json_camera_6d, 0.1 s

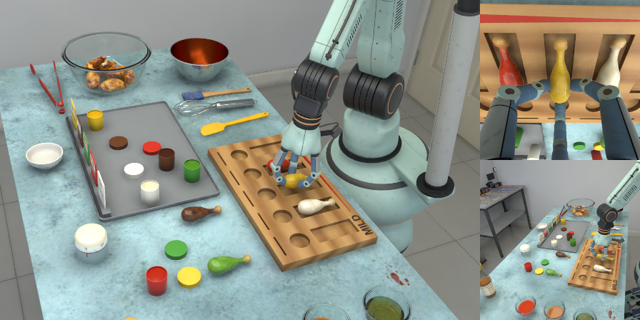R 119 41 1306, -14 81 58, -9 57 -82, 31, tips 0 -23 146, 21 12 146, -20 12 146. Base. Camera 871, 7 -79 -61
{"arm": {"position": [0.119, 0.041, 1.306], "rotation": [0.986, 0.167, 0.010, -0.089, 0.569, -0.818], "gripper": 0.031, "thumb": [0.000, -0.023, 0.146], "index": [0.021, 0.012, 0.146], "middle": [-0.020, 0.012, 0.146]}, "base": [0.000, 0.000, 0.000]}

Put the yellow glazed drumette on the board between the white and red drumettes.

{"arm": {"position": [0.117, 0.049, 1.313], "rotation": [0.986, 0.167, 0.009, -0.089, 0.569, -0.817], "gripper": 0.016, "thumb": [0.000, -0.017, 0.144], "index": [0.013, 0.007, 0.143], "middle": [-0.013, 0.008, 0.143]}, "base": [0.000, 0.000, 0.000]}
